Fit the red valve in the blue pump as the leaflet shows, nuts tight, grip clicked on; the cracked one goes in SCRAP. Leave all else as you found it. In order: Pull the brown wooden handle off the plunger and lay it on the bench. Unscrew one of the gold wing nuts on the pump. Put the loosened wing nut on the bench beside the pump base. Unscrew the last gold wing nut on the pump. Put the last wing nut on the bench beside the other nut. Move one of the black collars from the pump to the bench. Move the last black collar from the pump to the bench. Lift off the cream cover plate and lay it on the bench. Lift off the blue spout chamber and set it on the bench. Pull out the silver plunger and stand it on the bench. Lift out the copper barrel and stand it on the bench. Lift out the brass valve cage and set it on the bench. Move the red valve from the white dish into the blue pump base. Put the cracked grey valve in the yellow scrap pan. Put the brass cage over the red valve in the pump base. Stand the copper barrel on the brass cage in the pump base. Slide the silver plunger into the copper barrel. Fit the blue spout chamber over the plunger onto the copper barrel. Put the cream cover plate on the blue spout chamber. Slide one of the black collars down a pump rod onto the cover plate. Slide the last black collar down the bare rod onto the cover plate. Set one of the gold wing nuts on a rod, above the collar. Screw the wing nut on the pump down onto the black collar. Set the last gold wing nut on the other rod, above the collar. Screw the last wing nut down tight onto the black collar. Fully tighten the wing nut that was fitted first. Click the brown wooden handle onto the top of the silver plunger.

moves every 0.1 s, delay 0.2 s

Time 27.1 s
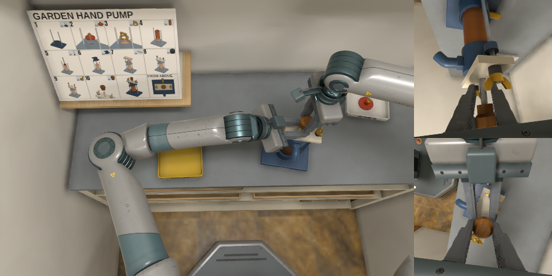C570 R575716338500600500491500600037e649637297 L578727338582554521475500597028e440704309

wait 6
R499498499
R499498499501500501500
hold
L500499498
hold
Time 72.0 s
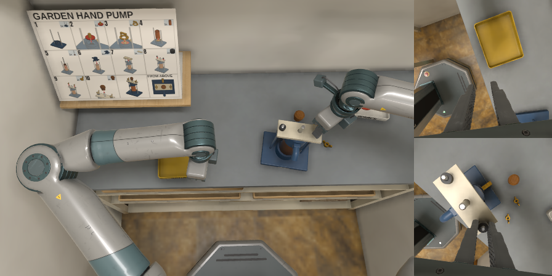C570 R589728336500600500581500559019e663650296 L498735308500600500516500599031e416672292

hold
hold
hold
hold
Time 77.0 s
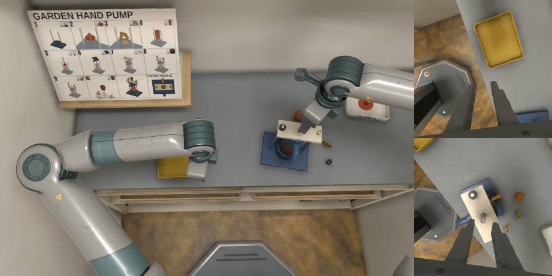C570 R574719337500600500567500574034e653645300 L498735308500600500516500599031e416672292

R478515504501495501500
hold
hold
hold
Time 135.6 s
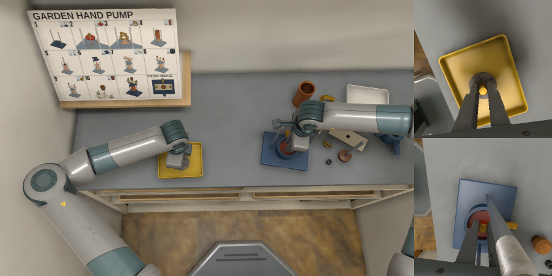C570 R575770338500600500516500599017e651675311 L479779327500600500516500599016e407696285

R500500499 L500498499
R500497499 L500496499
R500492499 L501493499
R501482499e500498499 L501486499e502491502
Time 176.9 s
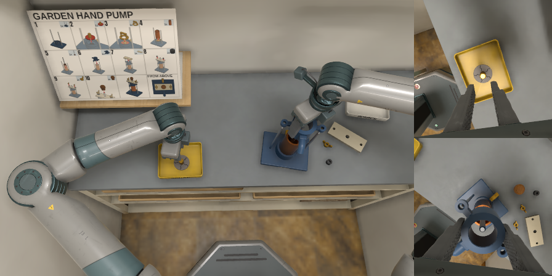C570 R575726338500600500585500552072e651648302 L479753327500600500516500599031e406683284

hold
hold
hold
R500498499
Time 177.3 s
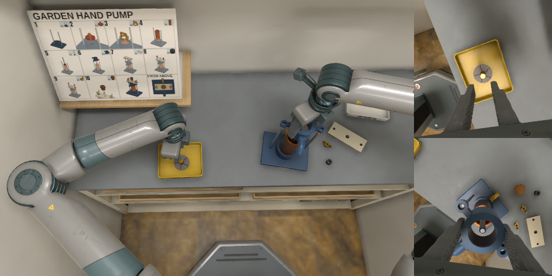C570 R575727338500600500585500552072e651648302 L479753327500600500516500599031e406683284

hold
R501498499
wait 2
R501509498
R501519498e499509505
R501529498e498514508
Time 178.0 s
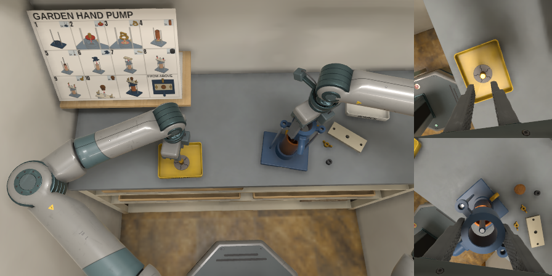C570 R575727338500600500585500552072e651648302 L479753327500600500516500599031e406683284

R500531499e499515508
R501527499e499516508
R500521499e499512506
R500514499
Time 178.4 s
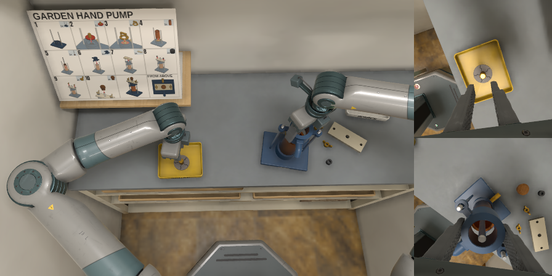C570 R575736338501600500585500552072e651652304 L479753327500600500516500599031e406683284

R500511498
R500509498
R501508498
hold
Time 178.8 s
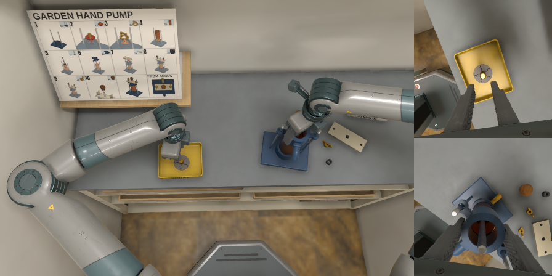C570 R575742338500600500585500552072e651655305 L479753327500600500516500599031e406683284

hold
R501502499500500500500
hold
hold
R501502499500500500519
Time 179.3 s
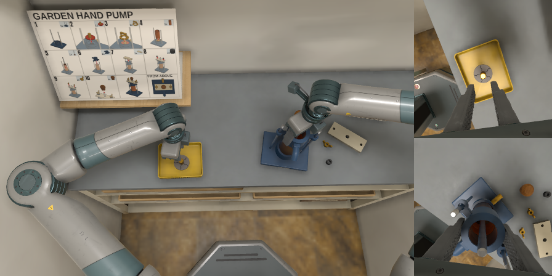C570 R575743338500600500585500552072e651656306 L479753327500600500516500599031e406683284

R501500499
R501498499
R501493499
R501482498
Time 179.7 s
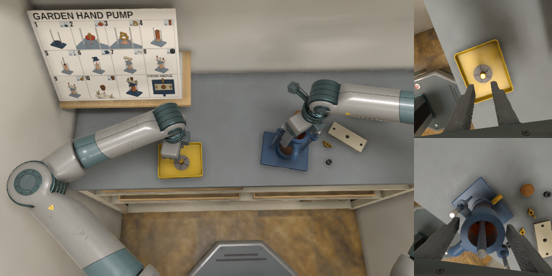C570 R575744338500600500585500552091e651656306 L479753327500600500516500599031e406683284

R501471499
R502459499
R505452500500499500497
R516448502500496500500e509479485
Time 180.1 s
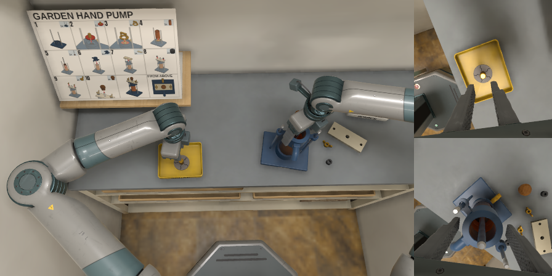C570 R575738338500600500585500552091e652654305 L479753327500600500516500599031e406683284

R529448505500494500500
R546461509500492500500
R558478512500492500497
R566499514500492500500
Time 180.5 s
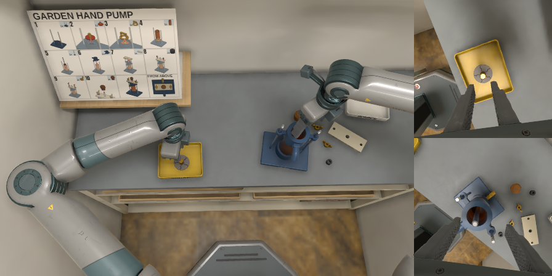C570 R580722339500600500583500556088e655648300 L479753327500600500516500599031e406683284

R567515514500492500500e539522482
R560533512500491499500e534527486
R551546510500491499497e529530490
R542556507500491499500e524534494
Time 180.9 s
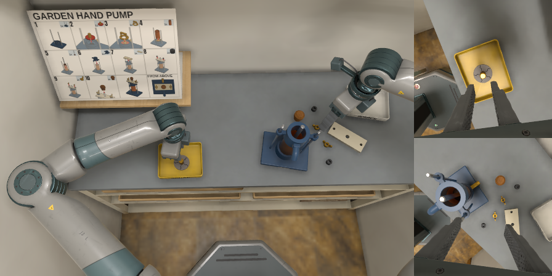C570 R600722344499600500578501563085e667651293 L480753327500600500516500599031e406683284

R538561507500492500500e521536496
R536563507501492500500e519536496
R536563507501492500497
R535563507501491500500
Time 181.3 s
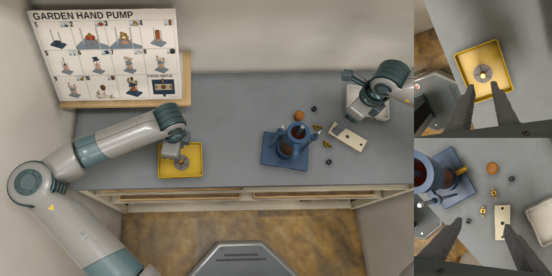C570 R614739347500600499571501570082e676661290 L480753327500600500516500599031e406683284

R535563506500491500500
R535562506500492500500
R533559506501492500500e508530498
R529550505501494500500
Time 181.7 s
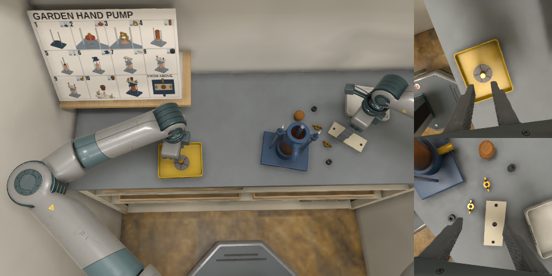C570 R625760350500600499564501577079e681672289 L480753327500600500516500599031e406683284

R522538504501495499497
R514523502
hold
R502503500501499500500
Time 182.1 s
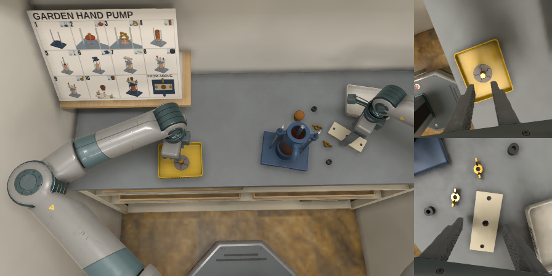C570 R634775351500600500559500581076e684680288 L480753327500600500516500599031e406683284

R500500499
hold
hold
R500499499
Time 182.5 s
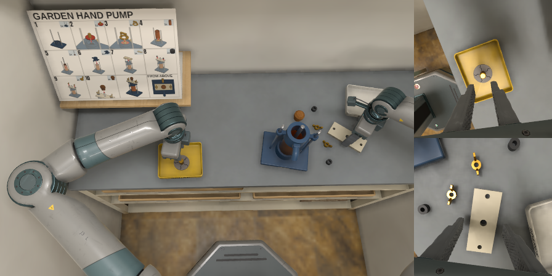C570 R635777352500600500558500582076e684682287 L480753327500600500516500599031e406683284

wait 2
R500507500
R500515500
R500519500
R500516499
hold
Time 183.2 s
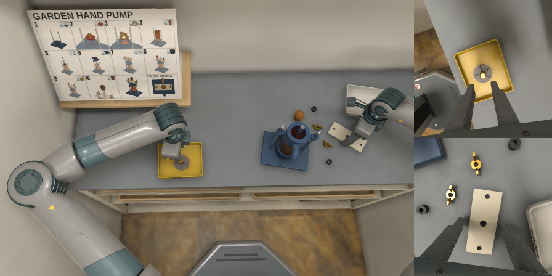C570 R635779352500600500558500582076e684683288 L480753327500600500516500599031e406683284

R500504499
hold
hold
hold
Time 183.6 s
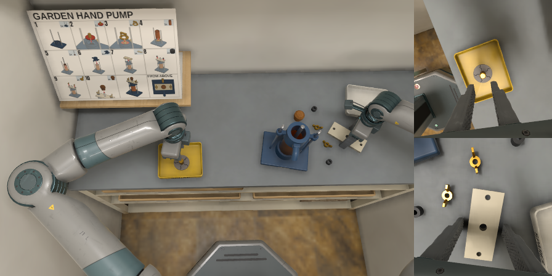C570 R635783352500600500558500582076e684685288 L480753327500600500516500599031e406683284

R500499499500500500468
hold
hold
hold
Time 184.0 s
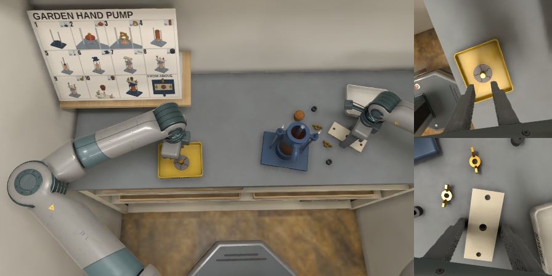C570 R635784352500600500558500582057e684685288 L480753327500600500516500599031e406683284

R499496499
R498486499
R495473498500499500500
R486457497500497500500e497480501
R477446494500494500500e494475503
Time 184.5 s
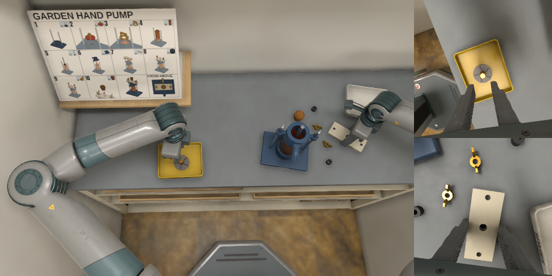C570 R635782352500600500558500582056e684685288 L480753327500600500516500599031e406683284

R469440492500492500500e490472506
R465438491500491500500e487469507
R463438491500490500500
R463437490500490500500
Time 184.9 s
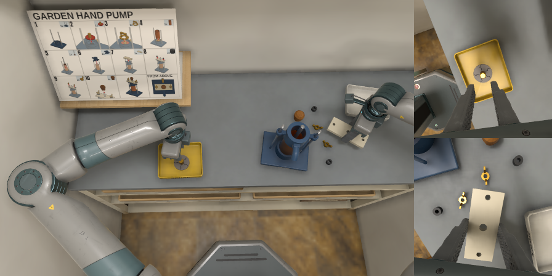C570 R628767350500600500552500585056e683678288 L480753327500600500516500599031e406683284

R463437490500490500500
R463437490500490500500
R464438490500491500500
R463438491500491500500e477468509
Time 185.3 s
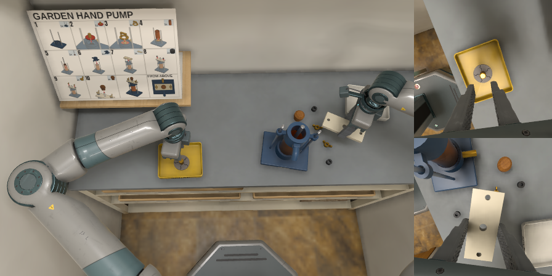C570 R617747348500600500543500590056e679668290 L480753327500600500516500599031e406683284

R463439490500490500500e475466508
R461441490500490500500
R454451488500490500500
R447465487500491500500
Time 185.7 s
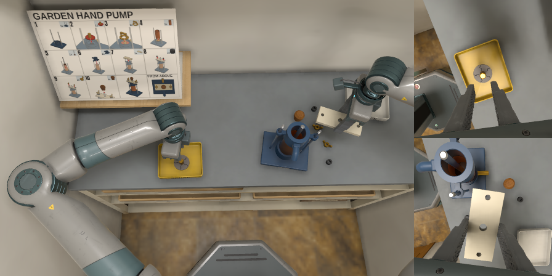C570 R605729345500600500533500594056e673658292 L480753327500600500516500599031e406683284

R440481485500491500500
R439492485500491500500e458488522
R447498486500492500500e463492520
R459500489500494501500e470495515
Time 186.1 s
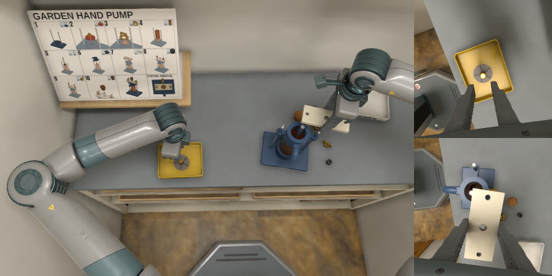C570 R589718341500600500523500597056e663650296 L480753327500600500516500599031e406683284

R475500492500496501500e481498510
R488499495e490500506
Re495501503
hold
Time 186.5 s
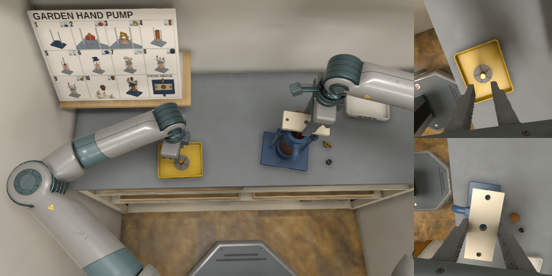C570 R576719338500600500517500599056e653648301 L479753327500600500516500599031e406683284

hold
hold
R500498499
hold
R501499499
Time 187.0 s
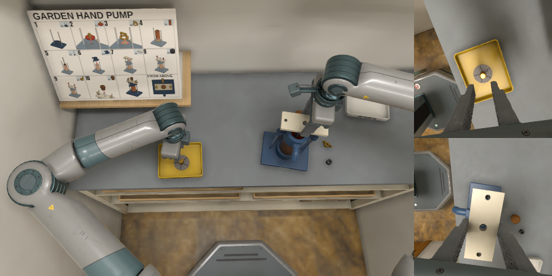C570 R575719338500600500516500599056e652648301 L479753327500600500516500599031e406683284

R501501499
R502503498
R502505498
R501506498
R501506499
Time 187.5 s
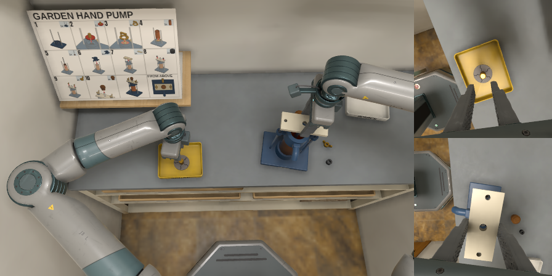C570 R575720338500600500516500599056e652648302 L479753327500600500516500599031e406683284

R500505499
R500505499
R501505499
R501506499
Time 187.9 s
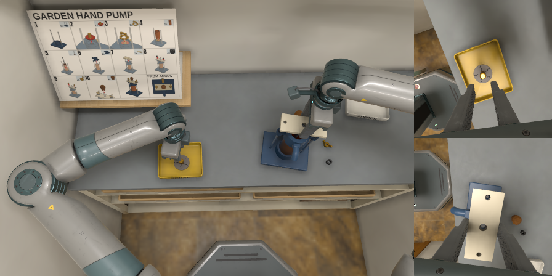C570 R575722338500600500516500599056e653650302 L479753327500600500516500599031e406683284

R501506499
R501506498
R500506498
R500505498
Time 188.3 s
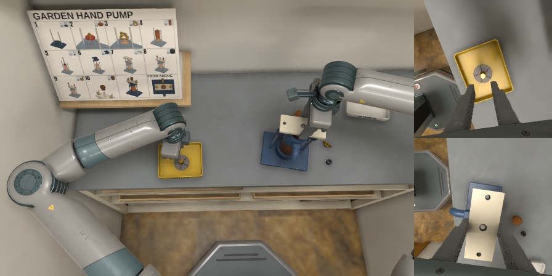C570 R575725338500600500516500599056e653651302 L479753327500600500516500599031e406683284

R500505499
R500505499
R501506499
R501506499
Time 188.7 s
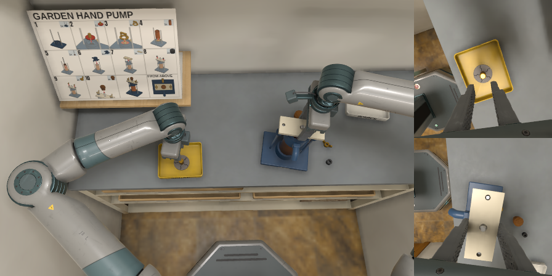C570 R575727338500600500516500599056e653652303 L479753327500600500516500599031e406683284

R501506499
R500505498
R500505498
R500505498
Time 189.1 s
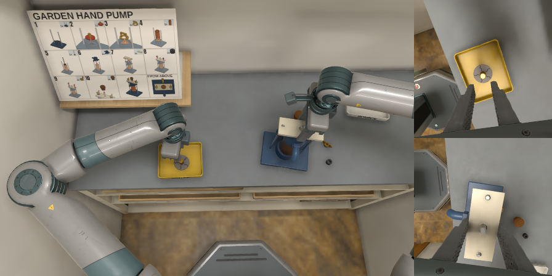C570 R576730338500600500516500599056e653653304 L479753327500600500516500599031e406683284

R500505499e498502502
R501505499e498502502
R501505499e498502502
R501506499
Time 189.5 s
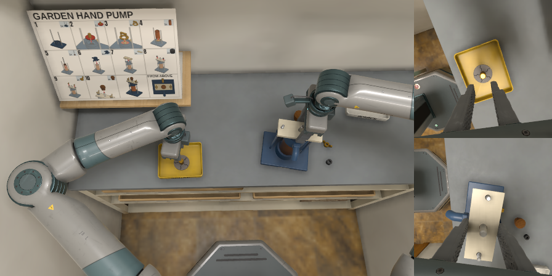C570 R575732338500600500516500599056e653655304 L479753327500600500516500599031e406683284

R501505499
hold
hold
hold
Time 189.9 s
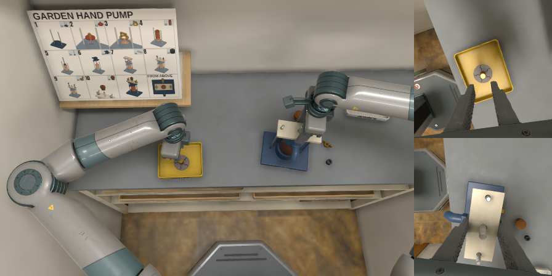C570 R575734338500600500516500599056e653655304 L479753327500600500516500599031e406683284

R500500499500500500520
R500499499
R500497499
R501493499
R501482498
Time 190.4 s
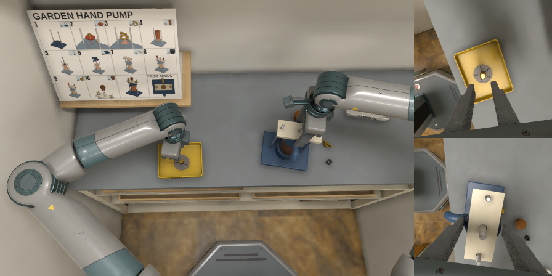C570 R575734338500600500516500599076e653655304 L479753327500600500516500599031e406683284

R501471499
R501459500
R504455504500501500495
R514464517500502500500e500487494
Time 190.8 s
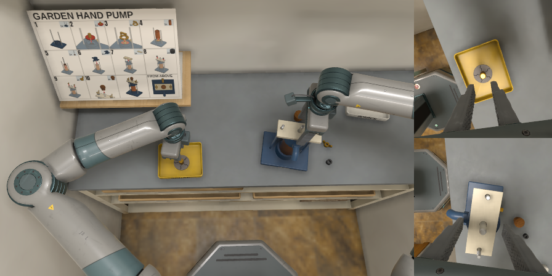C570 R576729338500600500516500599076e653653304 L479753327500600500516500599031e406683284

R525479531500503500494
R533500543500504500500
R537519547500505500494
R535537545500506500500
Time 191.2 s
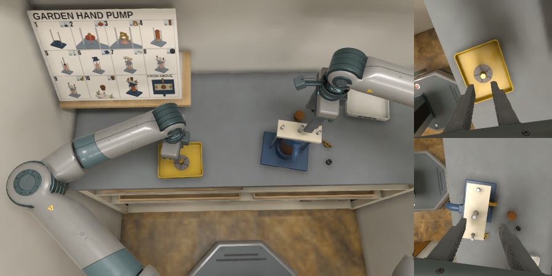C570 R580718344500600500518500598065e654649301 L479753327500600500516500599031e406683284

R532549540500506500495
R528556535501506500500
R526560532501505499494e500534512
R524563530501505499500e497533512
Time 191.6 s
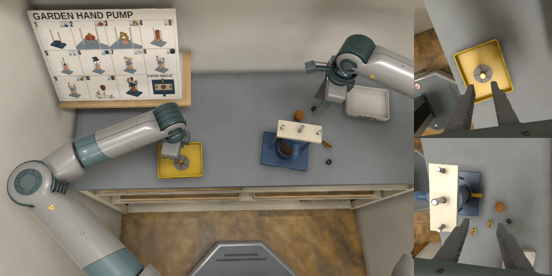C570 R590729358499600499524501597054e656656303 L480753327500600500516500599031e406683284

R523563530501505499494
R523564529501506500500
R523564529501506500495
R522563528501506500500
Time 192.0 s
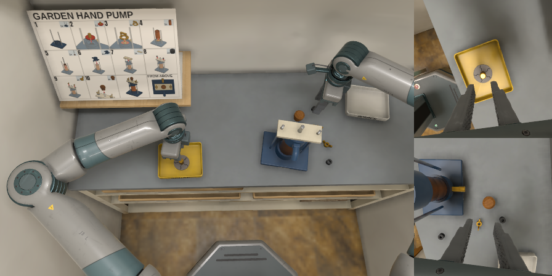C570 R598749368500600499530501595042e656667307 L479753327500600500516500599031e406683284

R521560527501505500500
R518550523501504500500
R514539518501503500500
R509524511
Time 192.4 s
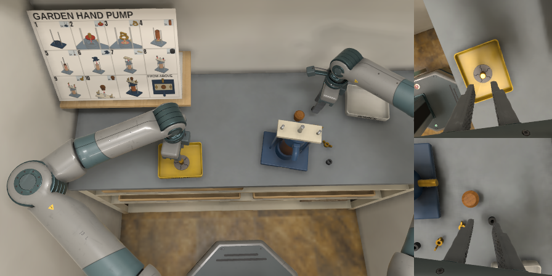C570 R605769378500600499536501593037e654679310 L480753327500600500516500599031e406683284

R505512505501501500497
hold
hold
hold
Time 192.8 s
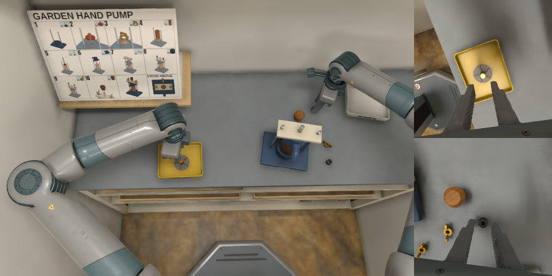C570 R608777382500600499538501593034e652686312 L480753327500600500516500599031e406683284

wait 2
R500507499
R500514499
R500518498
R500515499
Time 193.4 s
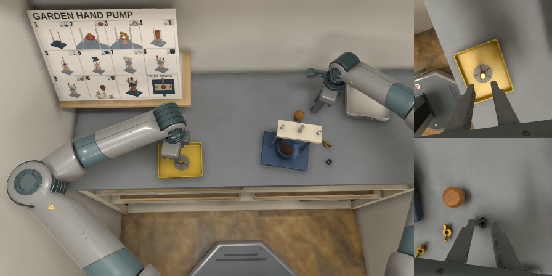C570 R608778382500600500538501593034e652687312 L479753327500600500516500599031e406683284

R500509499501500500500
R500504499
hold
hold
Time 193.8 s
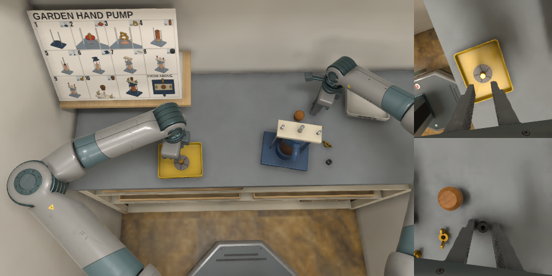C570 R608783382500600500538500593034e651690312 L480753327500600500516500599031e406683284

hold
R501499499500500500475
hold
hold
hold
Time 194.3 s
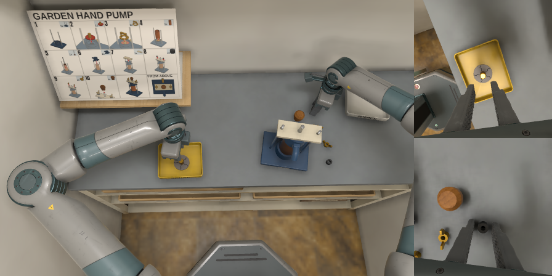C570 R608783382500600500538500593025e651690312 L479753327500600500516500599031e406683284

R499492498
R496481495500501500500
R489467490500502500500
R481455481500503500500e501471498
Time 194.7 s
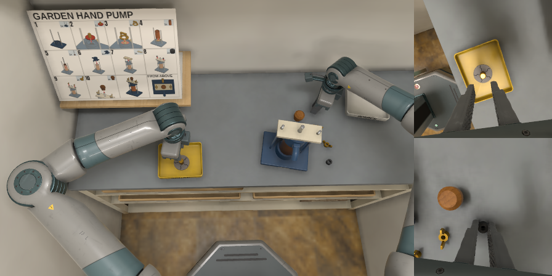C570 R608783381500600500538500593019e652690312 L480753327500600500516500599031e406683284

R473448475500505500500e500466497
R469445470500506500500e499463496
R467444468499506500500
R466444468499506500500
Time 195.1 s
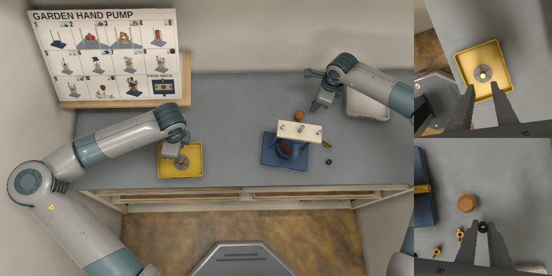C570 R602769376500600501541499591019e653681311 L480753327500600500516500599031e406683284

R466444468499505500500
R465445468499506500500
R466445468499506500500
R466444468499506500500
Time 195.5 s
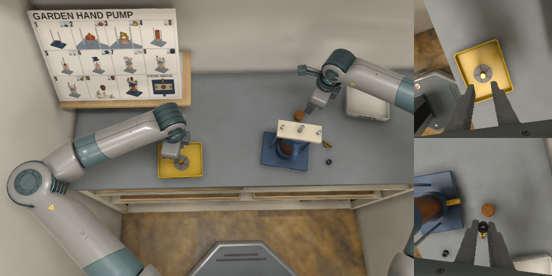C570 R591752367500600501547499588019e653670309 L479753327500600500516500599031e406683284

R465446467499506500500e484465496
R462448465500505500500
R460455463500505500500
R457464460500505500500
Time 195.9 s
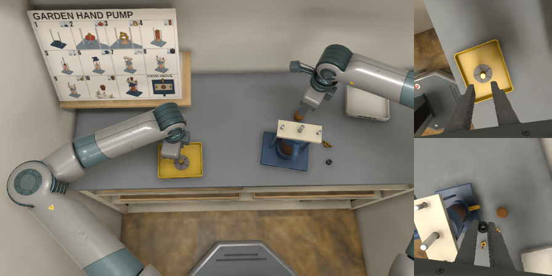C570 R580735357500600500553500585019e650659308 L479753327500600500516500599031e406683284

R459475462499505500500
R464484466499504501500
R475492475499503501500
R486496485
